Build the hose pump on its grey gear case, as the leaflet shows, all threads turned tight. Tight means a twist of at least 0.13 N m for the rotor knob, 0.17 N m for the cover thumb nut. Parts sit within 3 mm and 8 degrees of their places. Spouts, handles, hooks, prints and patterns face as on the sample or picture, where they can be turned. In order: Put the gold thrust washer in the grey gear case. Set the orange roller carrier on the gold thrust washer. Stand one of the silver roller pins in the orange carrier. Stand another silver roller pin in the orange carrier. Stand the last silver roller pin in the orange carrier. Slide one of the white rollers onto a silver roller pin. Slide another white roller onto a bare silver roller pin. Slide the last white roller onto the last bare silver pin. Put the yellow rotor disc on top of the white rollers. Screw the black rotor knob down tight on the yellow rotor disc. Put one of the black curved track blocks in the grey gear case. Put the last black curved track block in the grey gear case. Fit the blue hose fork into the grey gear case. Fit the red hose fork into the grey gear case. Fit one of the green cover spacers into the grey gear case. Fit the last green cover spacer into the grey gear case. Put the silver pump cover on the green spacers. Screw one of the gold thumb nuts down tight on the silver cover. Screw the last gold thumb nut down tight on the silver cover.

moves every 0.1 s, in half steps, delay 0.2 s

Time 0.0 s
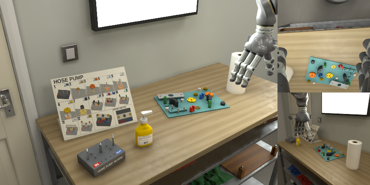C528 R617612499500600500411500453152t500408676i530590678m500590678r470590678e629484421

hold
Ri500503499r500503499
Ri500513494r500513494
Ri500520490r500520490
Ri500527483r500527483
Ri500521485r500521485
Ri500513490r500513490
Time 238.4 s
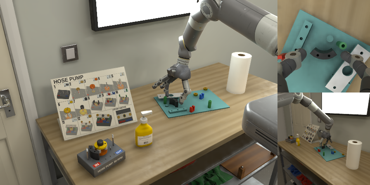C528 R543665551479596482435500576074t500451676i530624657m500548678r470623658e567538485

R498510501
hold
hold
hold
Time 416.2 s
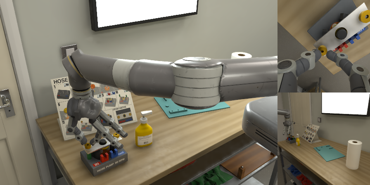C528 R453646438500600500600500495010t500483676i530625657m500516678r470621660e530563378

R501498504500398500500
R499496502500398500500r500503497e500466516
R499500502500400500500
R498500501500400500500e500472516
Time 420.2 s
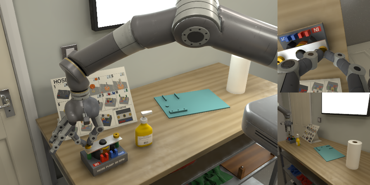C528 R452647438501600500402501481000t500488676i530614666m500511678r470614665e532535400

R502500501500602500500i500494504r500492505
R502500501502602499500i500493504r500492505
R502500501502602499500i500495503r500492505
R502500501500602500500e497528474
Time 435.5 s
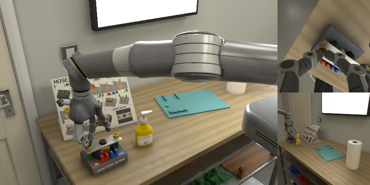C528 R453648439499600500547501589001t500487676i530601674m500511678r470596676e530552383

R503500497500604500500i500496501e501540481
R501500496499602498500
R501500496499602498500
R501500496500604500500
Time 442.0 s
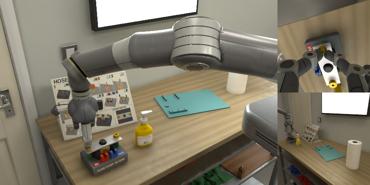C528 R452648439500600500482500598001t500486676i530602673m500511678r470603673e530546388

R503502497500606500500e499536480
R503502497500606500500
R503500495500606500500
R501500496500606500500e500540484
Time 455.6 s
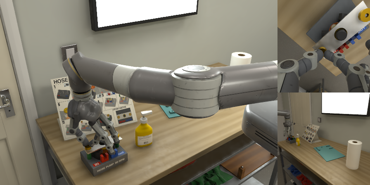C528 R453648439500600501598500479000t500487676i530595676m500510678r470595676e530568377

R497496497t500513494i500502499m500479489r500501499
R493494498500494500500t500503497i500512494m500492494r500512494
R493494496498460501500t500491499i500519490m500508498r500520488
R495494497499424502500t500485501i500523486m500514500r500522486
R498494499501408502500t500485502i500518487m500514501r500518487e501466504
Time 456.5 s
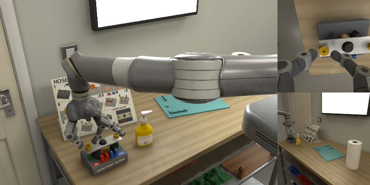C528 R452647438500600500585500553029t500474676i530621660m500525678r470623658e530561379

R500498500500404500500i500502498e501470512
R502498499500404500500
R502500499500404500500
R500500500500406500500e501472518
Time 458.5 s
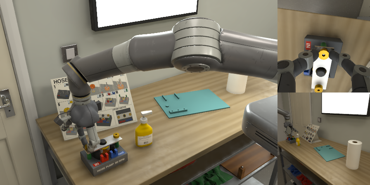C528 R452651438499600501440499580020t500477676i530625657m500520678r470625657e530546388

R502502501500536500500t500527488i500493506m500461480r500493506
R502502501500532500500t500526488i500492506r500492506
R502502501500520500500i500492506m500462480r500492506
Ri500492506r500492506
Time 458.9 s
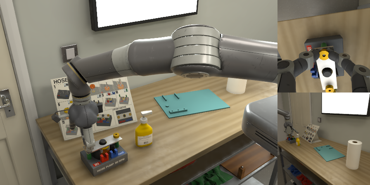C528 R452651438500600500462500593017t500479675i530618663m500519677r470618662e530549386

Ri500492505r500492505
Ri500492505r500492505
Rt500520492i500496502m500471487r500495503
R502498501t500507498i500502499m500489497r500502499
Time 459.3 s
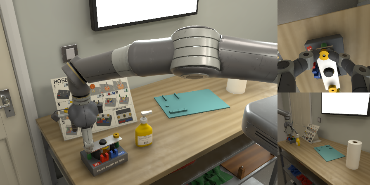C528 R452651438500600500466500594017t500479675i530608670m500519677r470608670e530549386

R502496501t500499500i500505497m500501500r500505497
R502496501500504500500t500498500m500502500r500505497
Rt500497500m500503500
R502498501t500496500m500503500
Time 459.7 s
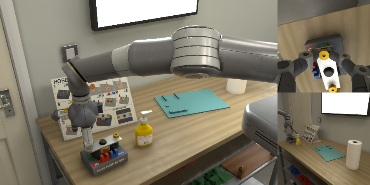C528 R452651438500600500467500594021t500477676i530609669m500521678r470609669e530549386

R502494499t500488500i500507495m500510500r500507495
R500476500i500511492r500510492
R500454500t500493500i500511491r500510492
R502432499t500497500i500507494r500508494
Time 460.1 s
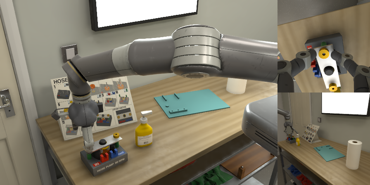C528 R452650438500600500468500595035t500470676i530614666m500528678r470614666e530549386

R502416499i500504496r500505496e514458498
R503406503r500502498e515458500
R505408505r500501499e514458505
R508418506m500501501r500502498e514462505
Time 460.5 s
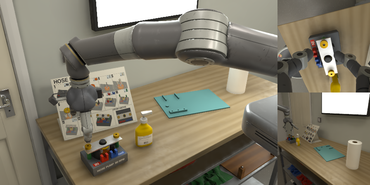C528 R452637438499600500468500595044t500465676i530620661m500532678r470624658e532541385

R512436507
R518468512r500503497
R521496515
R515504510
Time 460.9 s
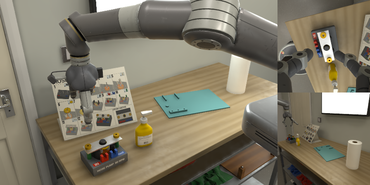C528 R455618440499600500468499595045t500465676i530620661m500533678r470622659e536532385

Rr500504496
hold
hold
hold
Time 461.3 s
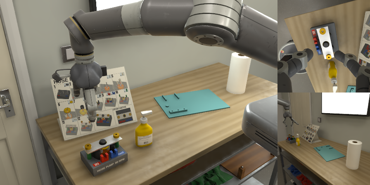C528 R457618441500600500468500595045t500465676i530620661m500533679r470622659e537530385

R501500502
hold
hold
hold
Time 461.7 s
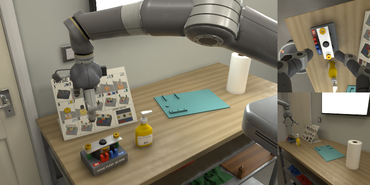C528 R457618441500600500468500595045t500465676i530620661m500533679r470622659e537530385

hold
hold
hold
hold
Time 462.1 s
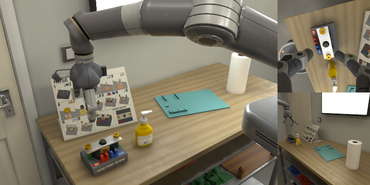C528 R457618441500600500468500595045t500465676i530620661m500533679r470622659e537530386

done
